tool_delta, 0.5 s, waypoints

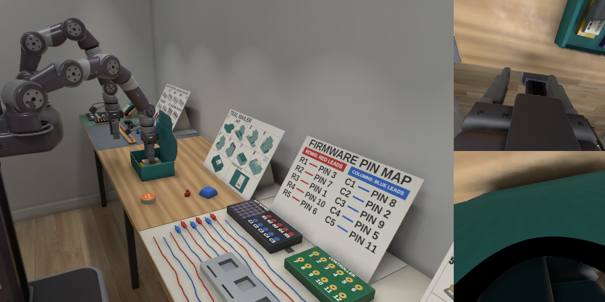R -359 542 1432, 0 100 1, 47 1 -88, 47. L -533 453 1493, 0 100 0, 46 0 -89, 70. Base. Camera 1396, 0 34 94, 100 -1 0

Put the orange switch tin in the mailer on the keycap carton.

R474568434499500501512 L500500500 B500500500
